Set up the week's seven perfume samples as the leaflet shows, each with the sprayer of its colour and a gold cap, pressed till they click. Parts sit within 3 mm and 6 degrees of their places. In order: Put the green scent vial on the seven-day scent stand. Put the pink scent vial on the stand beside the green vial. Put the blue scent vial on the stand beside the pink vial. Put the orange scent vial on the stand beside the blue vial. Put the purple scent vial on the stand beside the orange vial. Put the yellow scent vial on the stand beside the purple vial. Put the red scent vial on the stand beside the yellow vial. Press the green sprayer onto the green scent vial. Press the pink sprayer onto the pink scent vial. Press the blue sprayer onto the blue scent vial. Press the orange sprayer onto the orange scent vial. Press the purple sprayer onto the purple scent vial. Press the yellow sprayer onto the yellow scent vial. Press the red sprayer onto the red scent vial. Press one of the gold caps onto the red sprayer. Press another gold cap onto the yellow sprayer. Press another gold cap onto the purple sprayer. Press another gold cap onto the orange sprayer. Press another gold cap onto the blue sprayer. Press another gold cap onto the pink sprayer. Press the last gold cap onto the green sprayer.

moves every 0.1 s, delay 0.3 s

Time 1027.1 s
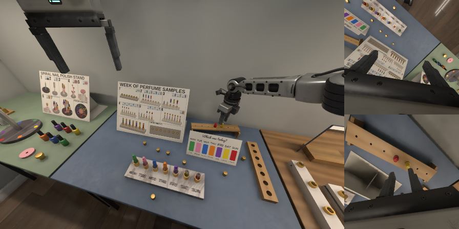C540 R574612368500600500577500563032e596532305 L455525323500600500401500485110e407492274

hold
hold
R500510501
R501519501
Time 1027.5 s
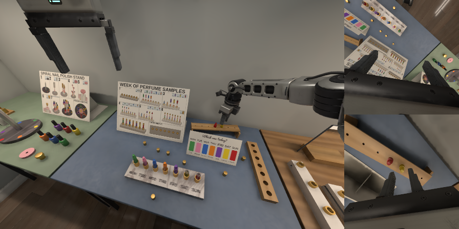C540 R575614369500600500576500566032e596533305 L455525323500600500401500485110e407492274

R500520501
R500515500
R500510500
R500506500
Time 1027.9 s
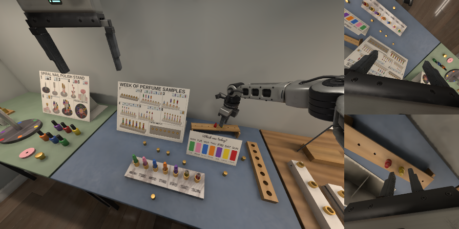C540 R576620369501600500576500565032e594536306 L455525323500600500401500485110e407492274

hold
hold
hold
R500500500500500501468
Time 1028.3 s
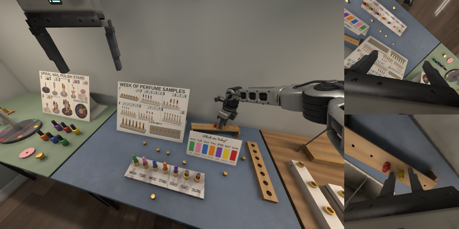C540 R576623369501600500576500565032e593538307 L455525323500600500401500485110e407492274

hold
hold
hold
R500494500
R500485500
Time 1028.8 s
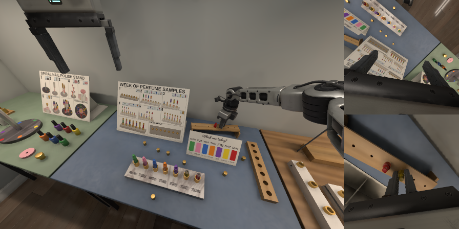C540 R576623369500600500576500565015e593538306 L455525323500600500401500485110e407492274

R500476500e505483498
R500470500
R500467498
R500467495
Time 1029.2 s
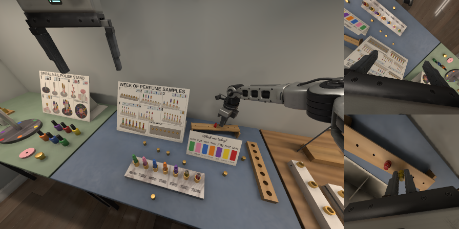C540 R576617369500600500576500566015e595534306 L455525323500600500401500485110e407492274

R498467486
R493467474
R485472466
R476479463
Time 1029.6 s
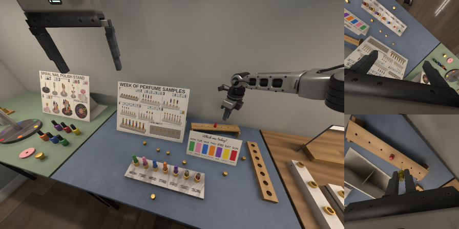C540 R575602366500600500576500566015e600526302 L455525323500600500401500485110e407492274

R469485463
R465489465
R464494465e498490499
R464498464
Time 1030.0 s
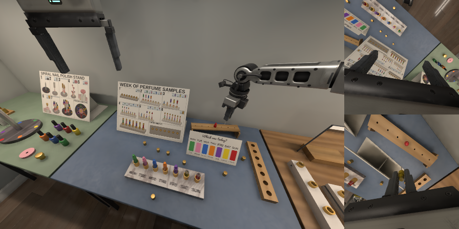C540 R565592351500600500576500566015e607520295 L455525323500600500401500485110e407492274

R464501464
R465504464
R465506463
R465508463500500500500
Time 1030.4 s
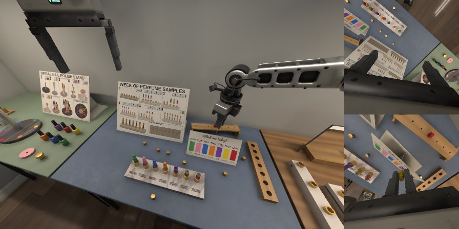C540 R550591335500600500576500565015e606516295 L455525323500600500401500485110e407492274

R466510464
R466511465e474496517
R466510466e470496518
R468510468e469498517
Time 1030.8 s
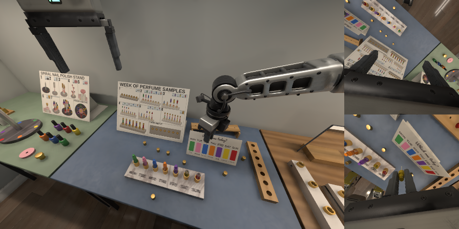C540 R534594319501600501576499565015e599515300 L455525323500600500401500485110e407492274

R474510473
R481510481
R489509489
R495507496
